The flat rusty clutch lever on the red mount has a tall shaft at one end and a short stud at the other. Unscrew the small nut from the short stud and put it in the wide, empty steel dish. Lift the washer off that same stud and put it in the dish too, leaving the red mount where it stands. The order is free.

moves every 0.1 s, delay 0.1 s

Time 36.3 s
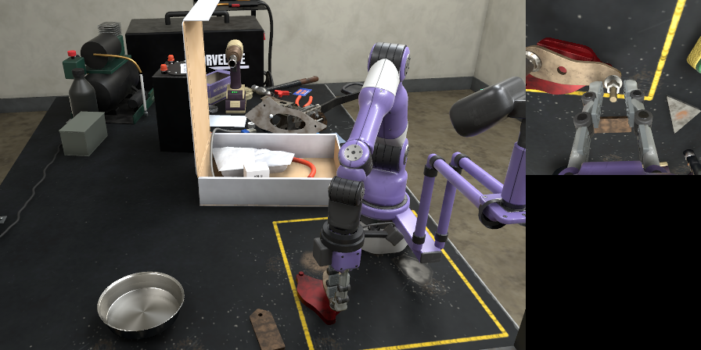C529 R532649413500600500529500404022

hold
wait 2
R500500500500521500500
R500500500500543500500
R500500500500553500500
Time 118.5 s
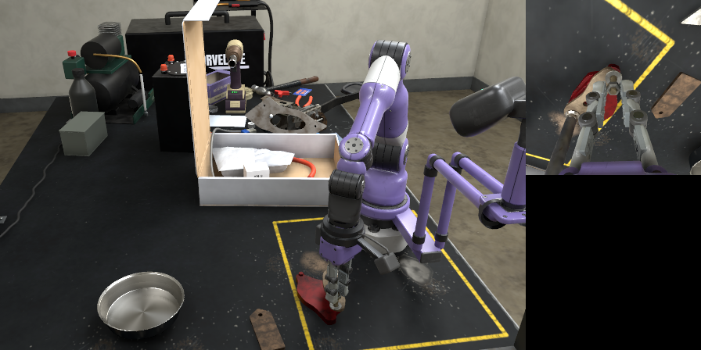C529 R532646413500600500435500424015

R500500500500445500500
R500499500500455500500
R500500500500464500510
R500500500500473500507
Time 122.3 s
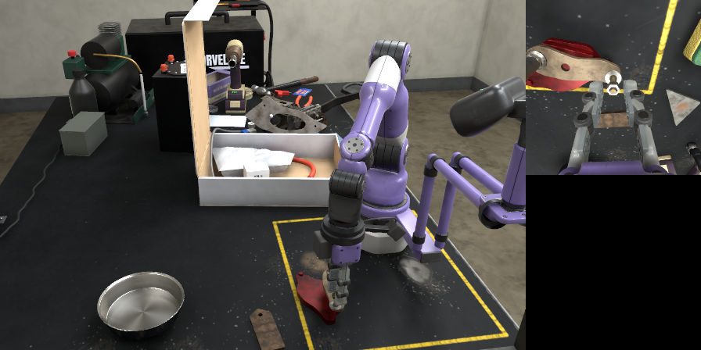C529 R532645413500600500516500401022

R500500500500556500500
R500500500500558500500
R500500500500558500500
R500500500500558500500
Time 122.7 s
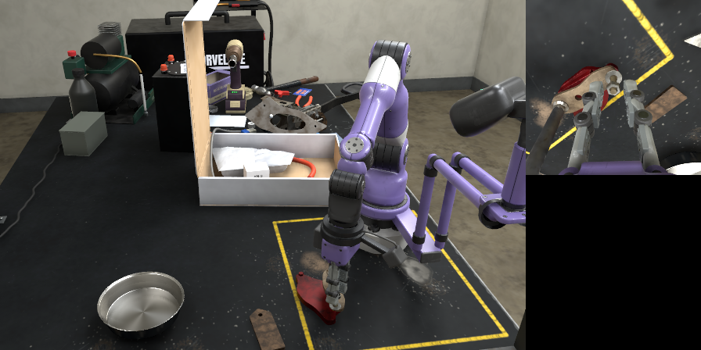C529 R532645413500600500446500416022

R500500500500555500500
R500500500500546500500
R500500500500536500489
R500500500500526500500
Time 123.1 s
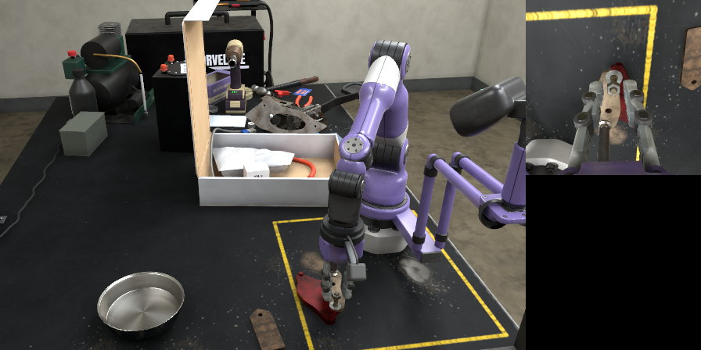C529 R532645413500600500401500485022

R500500500500516500500
R500500500500489500500
R500499500500462500500
R500499500500448500500
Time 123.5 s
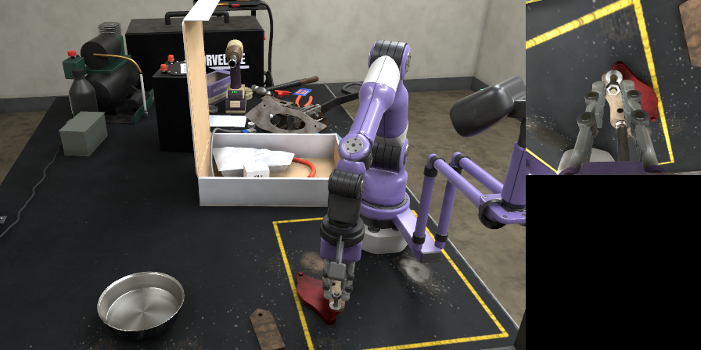C529 R532645413500600500400500508015

R500500500499443500500
R500500500499442500500
R500500500500442500497
R500500500500443500497
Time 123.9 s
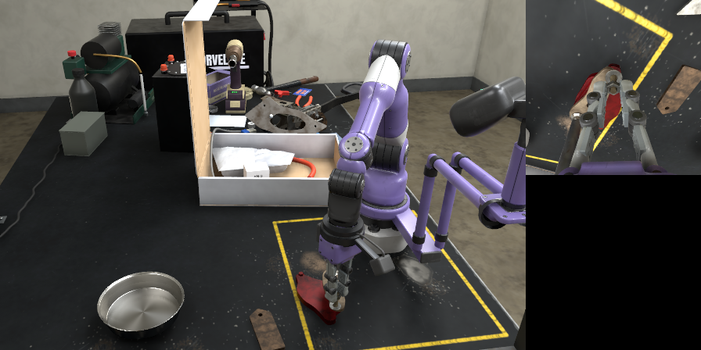C529 R532645413500600500427500432014

R500500500500445500497
R500500500500454500497
R500500500500464500508
R500500500500473500500
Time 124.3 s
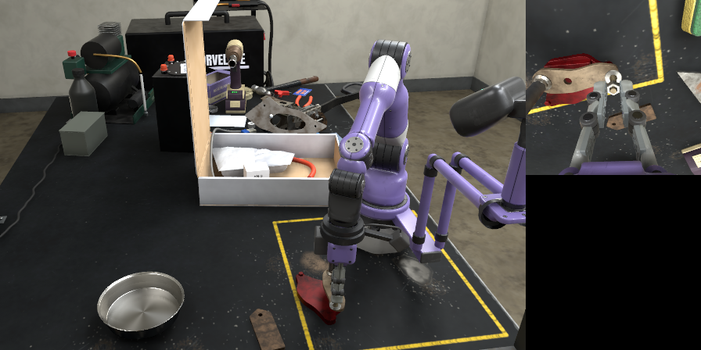C529 R532645413500600500491500400014

R500500500500484500500
R500500500500511500500
R500500500500538500500
R500500500500552500500
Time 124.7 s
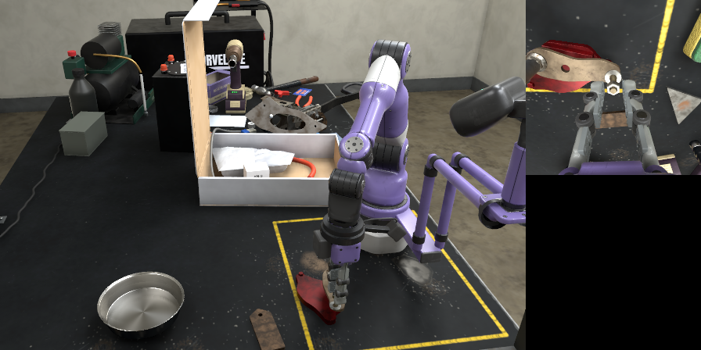C529 R532645413500600500515500401022

R500500500500556500500
R500500500500558500500
R500500500500559500500
R500500500500558500500
